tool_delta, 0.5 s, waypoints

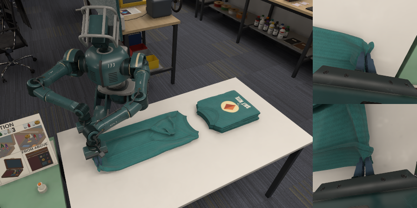R -391 1026 882, 4 100 -1, -90 3 -43, 5. L -306 1015 691, 3 99 -11, -91 -2 -42, 6. Base. Camera 1084, 0 66 75, 100 1 0

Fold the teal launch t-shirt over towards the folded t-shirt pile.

R500473469498503500499 L504471467497501499499 B500500500
